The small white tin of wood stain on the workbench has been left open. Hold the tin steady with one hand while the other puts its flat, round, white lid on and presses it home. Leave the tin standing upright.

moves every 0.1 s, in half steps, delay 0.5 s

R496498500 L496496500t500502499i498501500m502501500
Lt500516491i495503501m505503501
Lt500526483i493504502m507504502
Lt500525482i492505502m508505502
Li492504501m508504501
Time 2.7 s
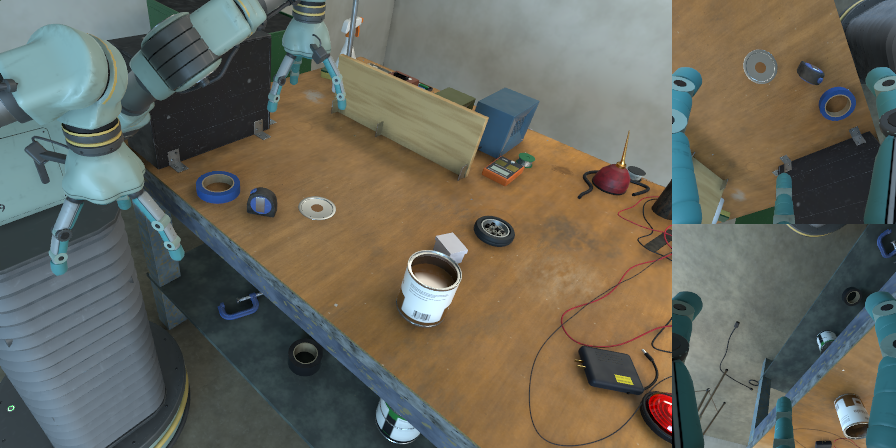C540 R438611365500600500568500573142t500418647i571541647m429541647e377573335 L494598466500600500432500427142t500582647i571459647m429459647e448564421

Li494504500m506504500
Li494503500m506503500
Li494504499m506504499
Li494504499m506504499
Li494504499m506504499
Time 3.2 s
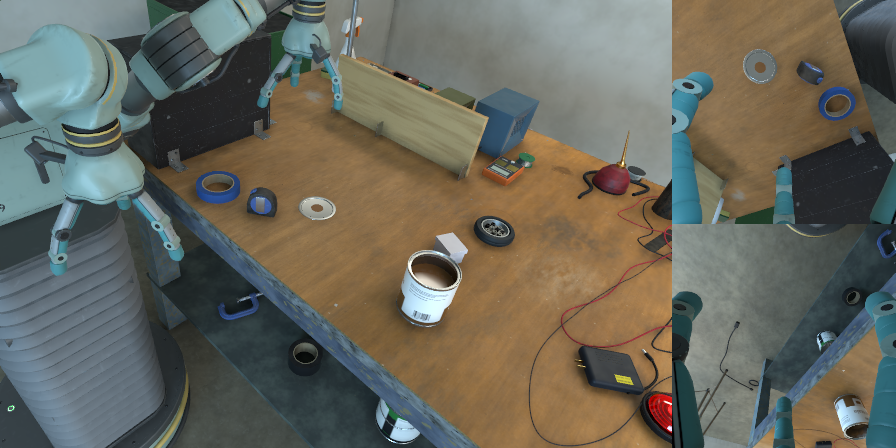C540 R438611365500600500568500573142t500418647i571541647m429541647e377573335 L494597466500600500432500427142t500609629i563464649m437464649e448564421

Li494503499m506503499
hold
hold
hold
hold
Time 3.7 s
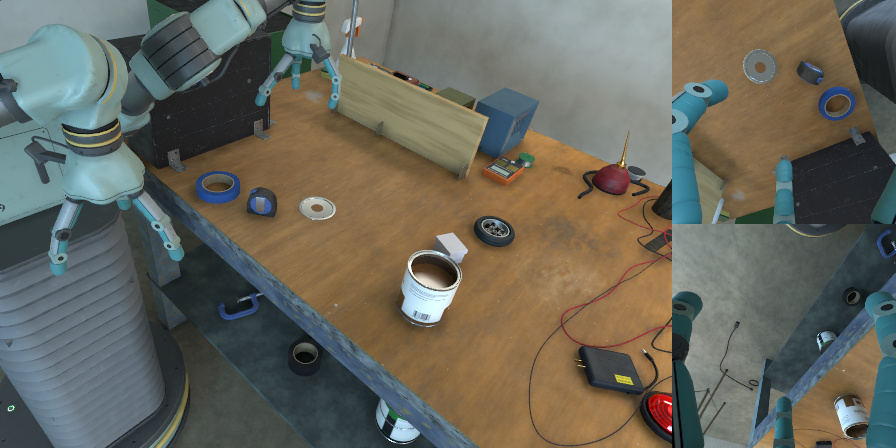C540 R438611365500600500568500573142t500418647i571541647m429541647e377573335 L494597466500600500432500427139t500612626i552470648m448470648e448564421

hold
hold
L494496499
L494494499
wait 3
L505502496496500495500
L515508488492500489500
L532522474485498481500
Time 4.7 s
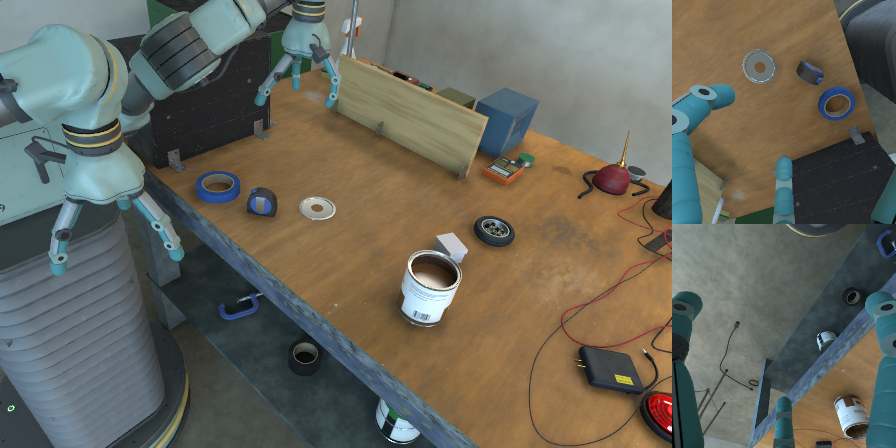C540 R438611365500600500568500573142t500418647i571541647m429541647e377573335 L494597466500600500432500427132t500612626i548472647m452472647e448564420

L546536463480496474500
L556548457474496468500
L563556454471496465500
L563560454470496462500
L560564454470496462500
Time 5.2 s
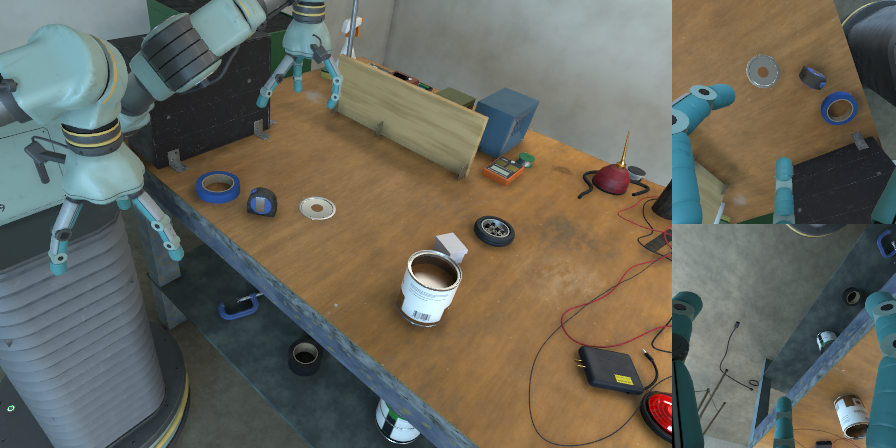C540 R438611365500600500568500573142t500418647i571541647m429541647e377573335 L496598465504600497432500427132t500612626i548472647m452472647e448565420

L557564455470496462500e526584471
L557566455468498461500e522580475
L557568455468498461500e521586477
L557570455470496462500e521600477
L559570456469496464500e520610479
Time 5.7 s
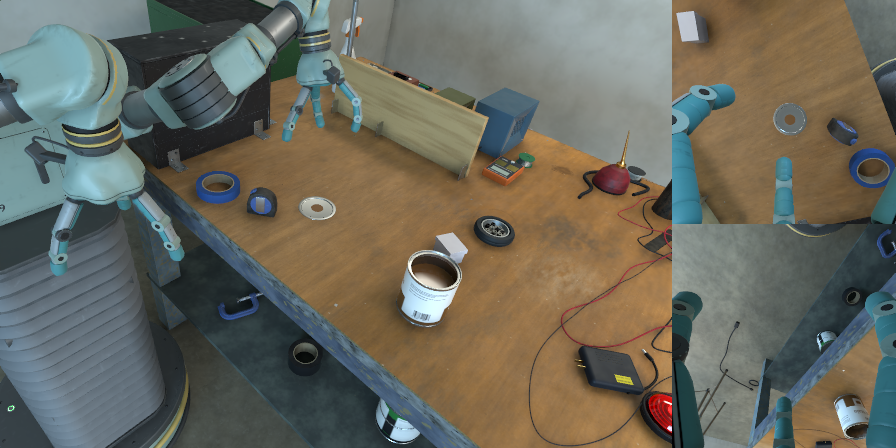C540 R438611365500600500568500573142t500418647i571541647m429541647e377573335 L510610455528594478435502424132t500612626i547472647m453472647e454577415

L559570456469496464500e518626482
L559570456470496462500e515648488
L556570457470496462500
L557568455468498461500
L555568454468498461500
